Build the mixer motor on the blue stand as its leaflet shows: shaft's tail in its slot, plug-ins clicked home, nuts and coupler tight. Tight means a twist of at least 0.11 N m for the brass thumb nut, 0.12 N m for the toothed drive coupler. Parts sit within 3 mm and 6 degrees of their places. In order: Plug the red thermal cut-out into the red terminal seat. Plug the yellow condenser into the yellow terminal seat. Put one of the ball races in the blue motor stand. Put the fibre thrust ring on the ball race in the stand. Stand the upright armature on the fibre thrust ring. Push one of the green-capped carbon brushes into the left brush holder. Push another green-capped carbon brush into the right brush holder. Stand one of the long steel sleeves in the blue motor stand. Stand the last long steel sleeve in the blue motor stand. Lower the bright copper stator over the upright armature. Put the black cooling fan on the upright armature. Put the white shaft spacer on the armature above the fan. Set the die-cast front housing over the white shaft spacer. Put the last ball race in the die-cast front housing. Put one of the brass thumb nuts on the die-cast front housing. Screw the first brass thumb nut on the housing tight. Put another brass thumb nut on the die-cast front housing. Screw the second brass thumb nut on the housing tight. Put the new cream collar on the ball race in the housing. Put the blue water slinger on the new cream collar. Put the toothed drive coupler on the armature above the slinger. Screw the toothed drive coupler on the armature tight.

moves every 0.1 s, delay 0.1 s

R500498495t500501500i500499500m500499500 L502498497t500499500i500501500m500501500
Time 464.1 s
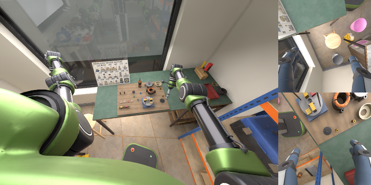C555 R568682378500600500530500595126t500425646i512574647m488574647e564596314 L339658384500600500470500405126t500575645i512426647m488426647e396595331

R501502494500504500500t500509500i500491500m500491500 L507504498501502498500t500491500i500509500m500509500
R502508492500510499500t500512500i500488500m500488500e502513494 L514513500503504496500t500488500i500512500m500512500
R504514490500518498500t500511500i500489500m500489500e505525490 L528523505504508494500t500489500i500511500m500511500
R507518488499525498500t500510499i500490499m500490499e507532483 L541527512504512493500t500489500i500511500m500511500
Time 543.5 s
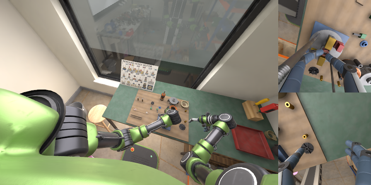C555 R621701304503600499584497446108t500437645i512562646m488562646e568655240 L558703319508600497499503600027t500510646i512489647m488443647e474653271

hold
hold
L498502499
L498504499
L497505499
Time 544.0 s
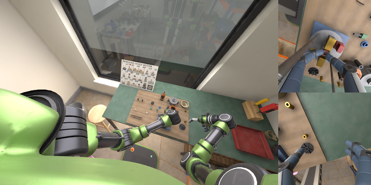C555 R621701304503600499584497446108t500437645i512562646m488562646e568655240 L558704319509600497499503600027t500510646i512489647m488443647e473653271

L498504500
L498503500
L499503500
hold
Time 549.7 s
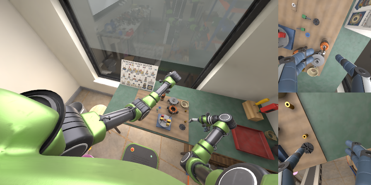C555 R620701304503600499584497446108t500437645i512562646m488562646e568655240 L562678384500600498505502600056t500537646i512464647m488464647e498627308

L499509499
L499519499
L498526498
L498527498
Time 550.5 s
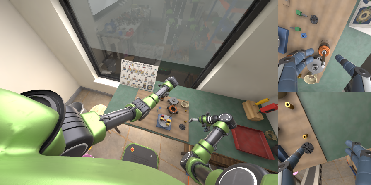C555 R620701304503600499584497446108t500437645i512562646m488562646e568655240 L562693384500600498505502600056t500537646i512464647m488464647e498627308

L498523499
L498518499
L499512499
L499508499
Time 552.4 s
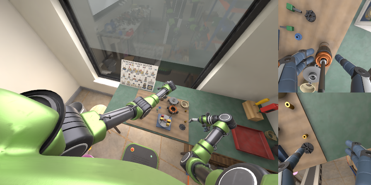C555 R620701304503600499584497446108t500437645i512562646m488562646e568655240 L562703384500600498505502600052t500535646i512466647m488465647e500624310

Lt500496499i500503499m500504499
Lt500489496i500508497m500509497
Lt500482493i500514496m500514496
Lt500477491i500519495m500518495
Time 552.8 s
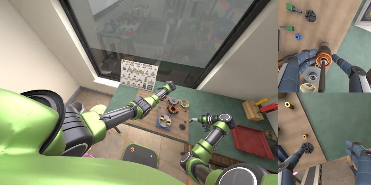C555 R620701304503600499584497446108t500437645i512562646m488562646e568655240 L562703383500600498505502600035t500526645i512474646m488474646e500624310

Lt500477491i500519494m500519494
Lt500476491i500520494m500520494
hold
Li500521494
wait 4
Lt500478492i500520494m500519494
L499497499
hold
hold
L498494499
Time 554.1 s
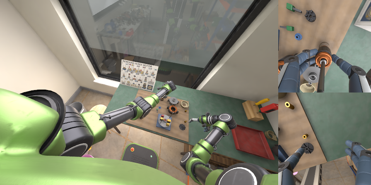C555 R620701304503600499584497446108t500437645i512562646m488562646e568655240 L562703383500600498505502600033t500524644i512474646m488474646e500624309

L498490499
L498484499
L498479497
L498472489
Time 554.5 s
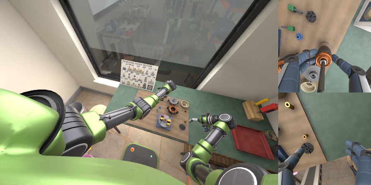C555 R620701304503600499584497446108t500437645i512562646m488562646e568655240 L562701383500600498505502600033t500524644i512474646m488474646e499625309

L497467476
L496466460
L495467448
L495471441t500479493i500519494m500518495
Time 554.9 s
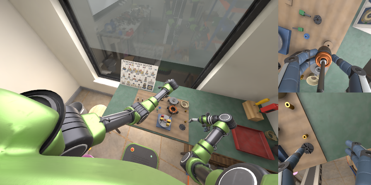C555 R620701304503600499584497446108t500437645i512562646m488562646e568655239 L561691377500600499505501600033t500524644i512475646m488474646e495633302

L495475438
L495478437
L495481436
L495483436
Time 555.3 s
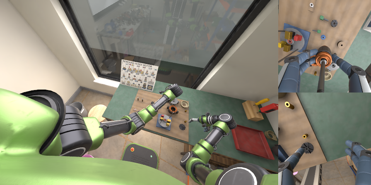C555 R620701304503600499584497446108t500437645i512562646m488562646e568655240 L560683357500600499505501600033t500525644i512475646m488475646e489642290

L494486435
L494489436t500480493i500518494m500517494
L495493438
L496501448
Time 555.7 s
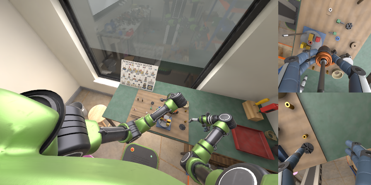C555 R620701304503600499584497446108t500437645i512562646m488562646e568655240 L558678335500600499505501600033t500525644i512475646m488475646e484648280

L497509460
L497516476
L498520489
L498519497
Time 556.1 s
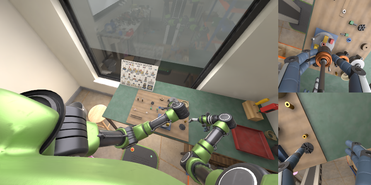C555 R621701304503600499584497446108t500437645i512562646m488562646e568655240 L557680320500600499505501600033t500525644i512475646m488475646e480651274

L499515499
L499510499
L499506498
L499503499
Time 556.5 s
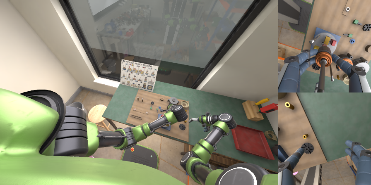C555 R621701304503600499584497446108t500437645i512562646m488562646e568655240 L557686320500600498505502600033t500525644i512475646m488475646e478651273

L499500499
hold
hold
hold
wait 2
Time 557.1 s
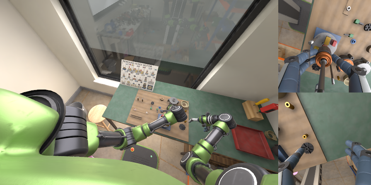C555 R621701304503600499584497446108t500437645i512562646m488562646e568655240 L557688319500600498505502600033t500525644i512475646m488475646e478652272

L499499499
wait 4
L499499500500500501500
L499501500
L499504499
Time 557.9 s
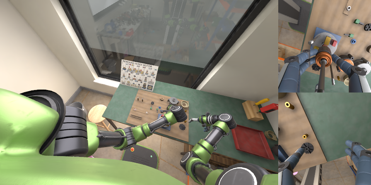C555 R621701304503600499584497446108t500437645i512562646m488562646e568655240 L557688319499600498505502600033t500525644i512475646m488475646e478651273

L498506499
L498506499
L498505499
L499505499
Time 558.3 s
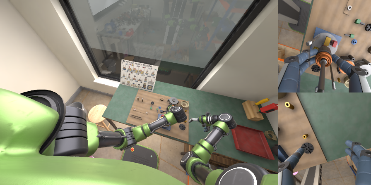C555 R620701304503600499584497446108t500437645i512562646m488562646e568655240 L557690320499600498505502600033t500525644i512475646m488475646e478652272

L499505499
L499504499
hold
hold
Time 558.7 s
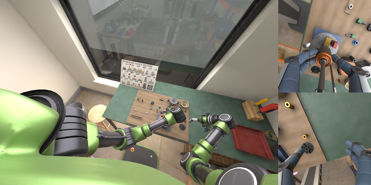C555 R621701304503600499584497446108t500437645i512562646m488562646e568655240 L557693319499600498505502600033t500525644i512475646m488475646e477652272

hold
L499499499t500485496i500514496m500513496
Lt500495499i500505499m500504499
Lt500501500i500499500m500499500
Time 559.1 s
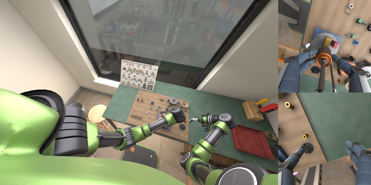C555 R621701304503600499584497446108t500437645i512562646m488562646e568655240 L557693319499600498505502600033t500525645i512475646m488475646e477652272

Lt500502500i500498500m500498500
Lt500503500i500497500m500497500
Lt500503500i500496500m500496500
L498500500t500510500i500491500m500491500
hold
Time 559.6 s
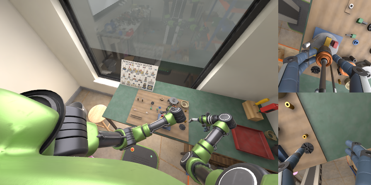C555 R621701304503600499584497446108t500437645i512562646m488562646e568655240 L557693319499600498505502600041t500529645i512471646m488471646e478652272

hold
hold
L499499499
hold
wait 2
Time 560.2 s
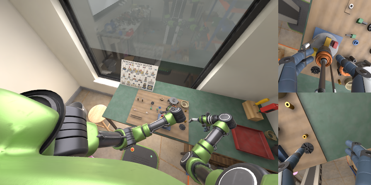C555 R621701304503600499584497446108t500437645i512562646m488562646e568655240 L557693320499600498505502600057t500538645i512464646m488464646e477652272

L499498499
L499494499
L498489499
L498481500
L499474500
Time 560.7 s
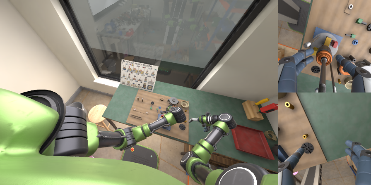C555 R621701304503600499584497446108t500437645i512562646m488562646e568655240 L557692319499600498505502600057t500538645i512464646m488464646e478652272

L499462500
L499456499
L498465499
L499481499
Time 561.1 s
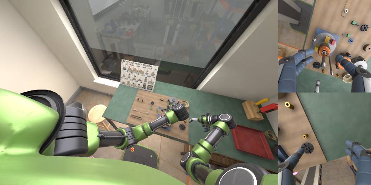C555 R621701304503600499584497446108t500437645i512562646m488562646e568655240 L557680320499600498505502600057t500538645i512464646m488464646e480651273

L498494499
hold
hold
hold
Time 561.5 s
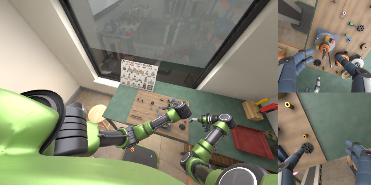C555 R621701304503600499584497446108t500437645i512562646m488562646e568655240 L557676320499600498505502600057t500538645i512464646m488464646e481650274

L498487500499497500500t500492500i500508500m500508500
L495475503499493500500t500488500i500512500m500512500
L486468515499487499500t500488500i500512500m500512500
L476473526498483499500t500495500i500503500m500503500
L467492536498480499500t500493499i500506499m500506499
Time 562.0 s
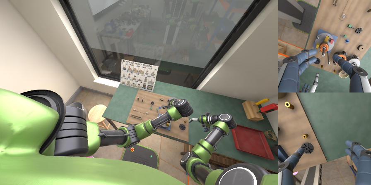C555 R621701304503600499584497446108t500437645i512562646m488562646e568655240 L556669321499600497498503600037t500528645i512473646m488473647e484649276

L463513540498479499500t500498500i500503500m500503500
L463532540498478499500t500496500i500504500m500505500
L465542537498477499500t500494499i500504499m500505499
L468547534498477499500t500483494i500512496m500512496
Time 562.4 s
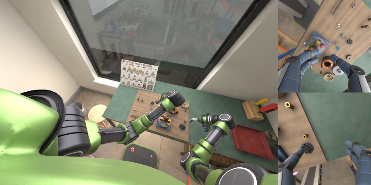C555 R621701304503600499584497446108t500437645i512562646m488562646e568655240 L545671334502600494473506596028t500523645i512478646m488478646e480649280

L470550531499477499500t500497500i500503500m500503500
L473552529499478498500t500505502i500498501m500497501
L475554526499479498500i500495502m500494502
L478553521499480498500
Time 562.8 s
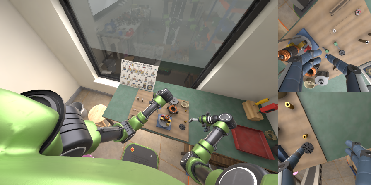C555 R621701304503600499584497446108t500437645i512562646m488562646e568655240 L535688346505600493448509585016t500516644i512483645m488483645e475651283

L482550517500482498500
L488542511500486499500
L493532506500490499500
L496518502
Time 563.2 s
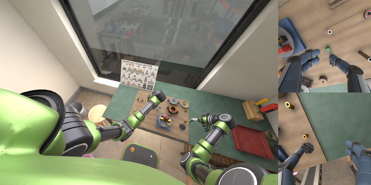C555 R621701304503600499584497446108t500437645i512562646m488562646e568655240 L529706353509599493431511572024t500521645i512480646m488480646e473651285

hold
hold
L499500499
hold
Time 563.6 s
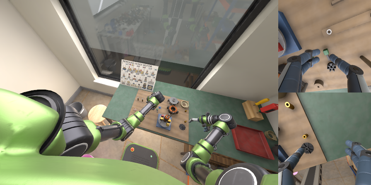C555 R621701304503600499584497446108t500437645i512562646m488562646e568655240 L528711353509599493428512568024t500521645i512480646m488480646e473650285

hold
L499506499500499500500
L499513499
L499518498
L499518499
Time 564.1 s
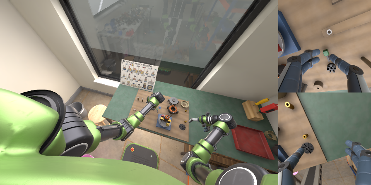C555 R621701304503600499584497446108t500437645i512562646m488562646e568655240 L528713353509599493427511568024t500521645i512480646m488480646e473650285

L499514499
L499511500
L499507499
L499505499
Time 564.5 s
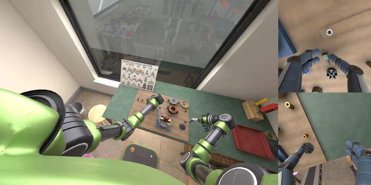C555 R621701304503600499584497446108t500437645i512562646m488562646e568655240 L528718353509599493427511568024t500521645i512480646m488480646e474650286

L499503499
L499502500
L499501500
hold
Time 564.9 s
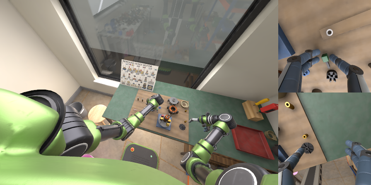C555 R621701304503600499584497446108t500437645i512562646m488562646e568655240 L528720353509599493427511568024t500521645i512480646m488480646e474650286

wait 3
Lt500501501
hold
hold
L499501500t500497500m500506501
Lt500489500
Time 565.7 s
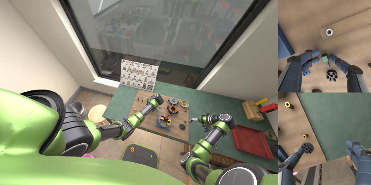C555 R621701304503600499584497446108t500437645i512562646m488562646e568655240 L528720353509599493427511568024t500521646i512480646m488480646e474650286

Lm500507501
Lm500508500
Lm500509499
Lm500510498
